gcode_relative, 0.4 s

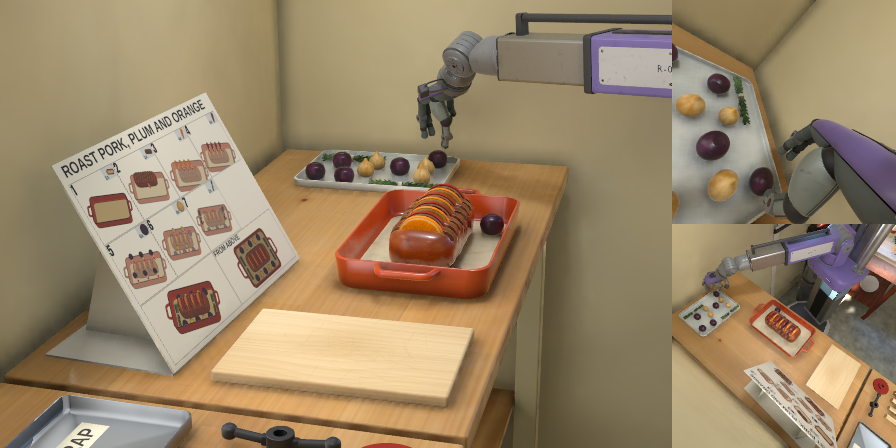R 778 -234 69, 0 -19 -98, 85 -52 10, 50, tips 15 16 122, 24 80 123, 7 80 122, -9 31 79, -18 32 71. Base. Camera -222 1684 648, 51 -79 -33, -84 -54 -2

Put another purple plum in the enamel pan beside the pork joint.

G91 G1 X-0.2 Y0.1 Z-31.4 A0.0 B0.0 C0.0 S49.8
